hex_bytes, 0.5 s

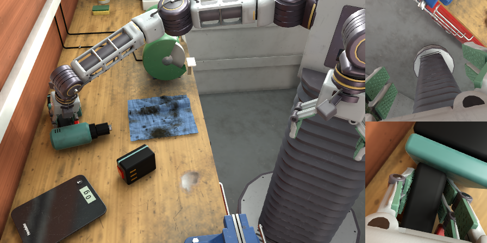R -425 774 856, -34 91 25, 87 20 46, 48. L 291 478 463, 0 100 0, -87 0 49, 112. Camera 807, 0 67 74, 100 0 0

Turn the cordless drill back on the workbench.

93079D8A68AD7AA6AAA847FF801800800800801000
